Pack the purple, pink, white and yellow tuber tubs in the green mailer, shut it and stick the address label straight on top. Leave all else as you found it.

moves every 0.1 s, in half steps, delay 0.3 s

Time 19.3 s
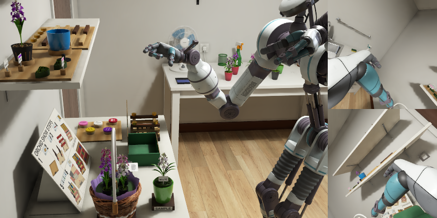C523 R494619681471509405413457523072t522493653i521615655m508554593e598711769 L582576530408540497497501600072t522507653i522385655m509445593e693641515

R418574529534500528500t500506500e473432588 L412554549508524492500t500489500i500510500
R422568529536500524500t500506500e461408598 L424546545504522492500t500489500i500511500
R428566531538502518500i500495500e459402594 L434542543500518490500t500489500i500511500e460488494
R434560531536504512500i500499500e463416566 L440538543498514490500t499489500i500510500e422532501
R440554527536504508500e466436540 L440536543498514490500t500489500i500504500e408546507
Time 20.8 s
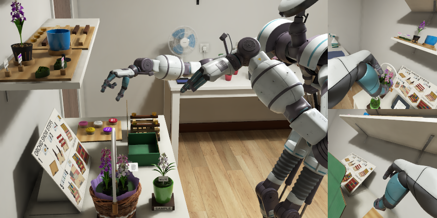C523 R432675710457582463434443451053t522508653i521608654m508554593e568666800 L523620581431570518542519589020t522471653i523417654m509446592e639649524

R412570541564504499500 L449582595458538504500e480526522
R418574537564504501500 L455588592456546504500e498524512
R426568533556504501500 L461586588458554502500e506514504
R438566529548504502500 L463580584460558496500e502498498
R452572524536504502500 L467578576464558488500e494484494
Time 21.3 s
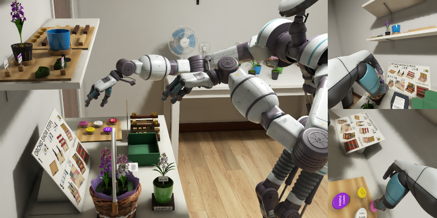C523 R410696724459590513432479430053t522508653i521608654m508554593e552657783 L509642606434575507564550559023t522472654i522412654m509446593e629656532

R464566516524502502500 L469568570468558484500e482470494
R476558510514500502500 L473558562472554480500e472458496
R486548504508500502500 L477550554474548478500e464454500
R494528502 L482534542480538482500e466456504
R500514498 L490526528488526486500e474466504
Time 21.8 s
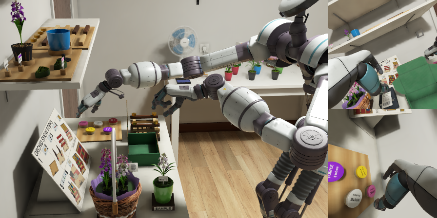C523 R398714732459582539431500428053t522508653i521608654m508554593e544656766 L500663628450586510586551497023t522472654i522412654m509446593e624651532

L496514514494516492500
hold
L500498500502502498500
hold
hold
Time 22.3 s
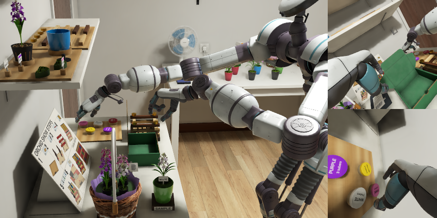C523 R397716732459582540431500428053t522508653i521608654m508554593e543656764 L499669633458590509588543478023t522472654i522412654m509446593e618644533

R498504502i500499500
R492518506t500504500i500495500
R488532510500502500500t500505500i500494500
R486544510t500505500i500494500
R488544508t500505500i500494500
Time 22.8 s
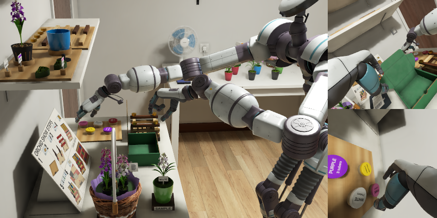C523 R397717732459582540431500428051t522509653i521606654m508554593e543656762 L499668634459591510588542478023t522472654i522412654m509446593e617644533

R492536508t500505500i500495500
R496524504t500504500i500495500 L500500500
R498512504t500504500i500495500
Rt500504500i500495500
Rt500504500i500496500
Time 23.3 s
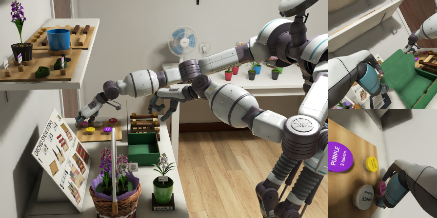C523 R394727735459582540430500428038t522517653i522596654m508554593e541657754 L498668633459591510588542478023t522472654i522412654m509446593e618644533

Rt500504500i500496500
Rt500504500i500496500
R500498500t500504500i500496500
R500484500t501504500i500501500
R502468500t501504500i500501500
R510456498t500504500
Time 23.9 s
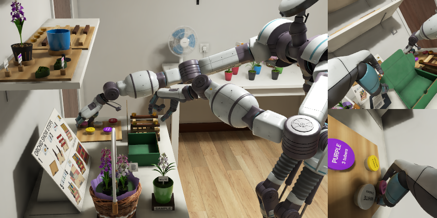C523 R394727735459582540430500428030t521522653i522591655m508554593e541657754 L499668633459591510588542478023t522472654i522412654m509446593e618644533

R526456496t500504500
R552458491500498500500t500501500i500498500
R574458487t500503499i500494499m500500498
R592460485t500506499i501490499m500499496e549514604
R602458481498498498500t500508499i501490499
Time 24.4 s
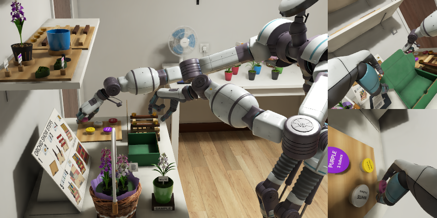C523 R398719734459582540430500428027t522527653i522593655m508554593e545658767 L499668633459591511588542478023t522472654i522412654m509446593e618644533

R608456479500496498500t500509499m500500496
R614456477500496498500t501510499i501491499m500500496
R618456473m500500496
R620456471498498498500m500500496
R622456469498498498500e541486564
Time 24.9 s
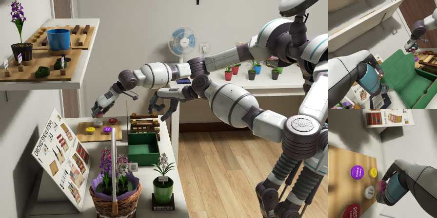C523 R425706728457581539432500426025t521527653i522590655m508554587e559661791 L499668633459591511588542478023t522472654i522412654m509446593e618644533

R624456465498498498500m501500496
R622464453
R615468437m500501497
R601484415
R583496399
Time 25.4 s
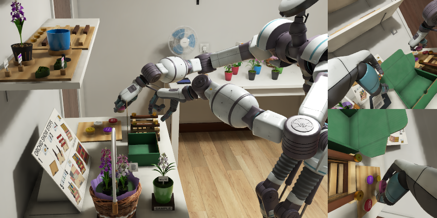C523 R454696721456582538434499425024t522527653i522590655m509554582e569659806 L499668633459591511588542478023t522472654i522412654m509446593e618644533

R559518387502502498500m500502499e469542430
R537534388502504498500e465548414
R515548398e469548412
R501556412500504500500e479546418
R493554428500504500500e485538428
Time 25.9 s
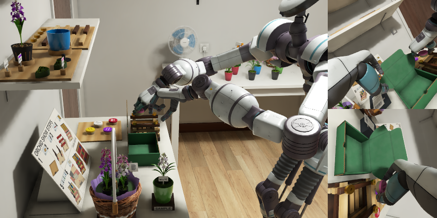C523 R476695697457582538433499426025t522527653i522590655m509556579e565668794 L499668633459591510588542478023t522472654i522412654m509446593e618644533

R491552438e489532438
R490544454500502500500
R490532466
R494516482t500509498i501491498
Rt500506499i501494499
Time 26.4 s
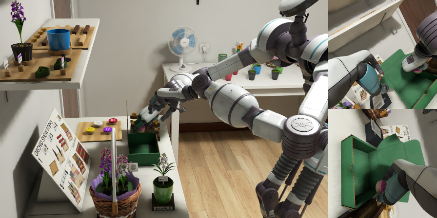C523 R475709677459582540431501428026t522527653i522590655m509556579e561677777 L499668633459591510588542478023t522472654i522412654m509446593e618644533

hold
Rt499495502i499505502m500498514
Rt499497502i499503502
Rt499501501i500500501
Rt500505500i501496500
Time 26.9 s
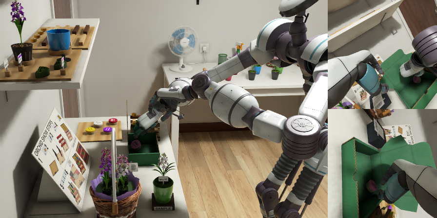C523 R474712673459582540430500428007t522539652i524577653m509556579e561679774 L499668633459591510588542478023t522472654i522412654m509446593e618644533

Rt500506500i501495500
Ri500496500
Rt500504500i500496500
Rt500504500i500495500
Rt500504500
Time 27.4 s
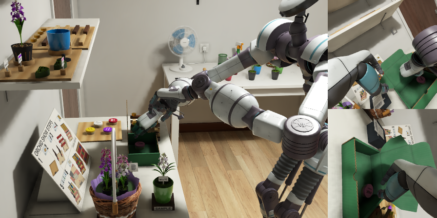C523 R474712673459582540430500428005t522541653i524577655m509554592e561679774 L499668633459591510588542478023t522472654i522412654m509446593e618644533

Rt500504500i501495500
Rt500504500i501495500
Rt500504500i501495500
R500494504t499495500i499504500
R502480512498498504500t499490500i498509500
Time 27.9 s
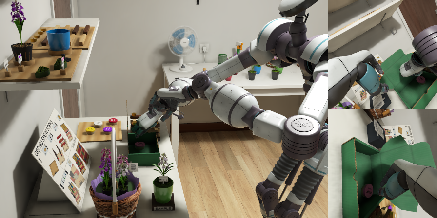C523 R474712673459582540430500428000t522546653i524570655m509554592e561679774 L499668633459591510588542478023t522472654i522412654m509446593e618644533

R504458528492496508500t499488500i498513500
R508432550488494512500t500488500i498512500
R505412570484492516500t501489500i499511500
R497400582482490516500t501488500i499511500
R479406584480490514500t500488500i499511500e535438606
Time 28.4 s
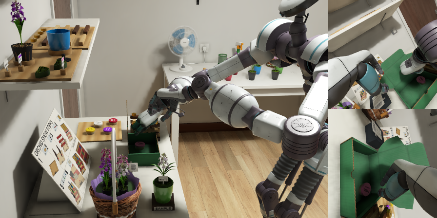C523 R475706677455582537432495427008t521538653i523578655m509554593e563676783 L498668633459591511588542478023t522472654i522412654m509446593e618644533

R457426580480488508500t500488500i499511500
R429458573482490500500t500489500i499511500
R399494561486492492500t500489500i500511500
R380524549490494486500
R372542537494498482500
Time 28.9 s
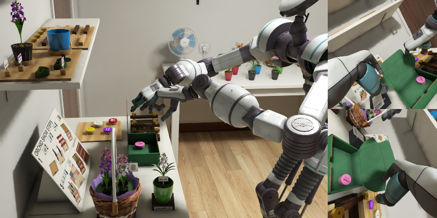C523 R469683697443580519440475424035t521520653i522596655m509554593e571662806 L499668634459591511588542478023t522472654i522412654m509446593e618644533

R374552529498500480500
R378554523502504478500
R382554519504506478500
R388552517506508478500
R398554515508508478500
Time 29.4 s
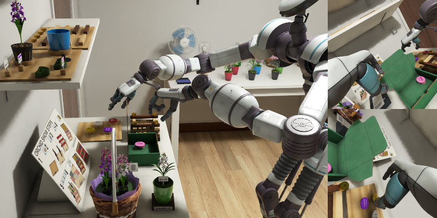C523 R439691708455589512439479424048t521511653i522605655m509554593e560658796 L498668633459591510588542478023t522472654i522412654m509446593e618644533

R412558513508508480500
R430562511508506486500
R450566509506506490500
R468560506504504494500
R484550504
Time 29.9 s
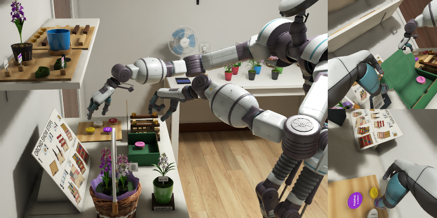C523 R413706713475595518432496427048t521511653i522605655m509554593e544654769 L498668633459591510588542478023t522472654i522412654m509446593e618644533

R494536502
R498518498
hold
hold
hold
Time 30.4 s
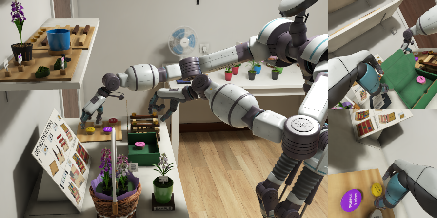C523 R408719714479596520430500429048t521511653i522605655m509554593e542655759 L498668633459591510588542478023t522472654i522412654m509446593e618644533

R500512500t500505500i500499500
R500522502t500507500i500497500
R500532502
R498532502t500504500i500497500
R498526500t500503500i500497500
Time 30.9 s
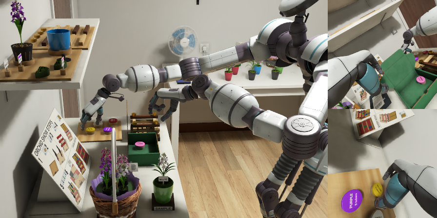C523 R407720714479596520430500429046t522513653i522605655m509554593e542656758 L499668633459591510588542478023t522472654i522412654m509446593e618644533

R498516500t500503500i500496500
R500508502t500503500i500496500
Rt500503500i500496500
Rt500503500i500495500
Rt500503500i500494500
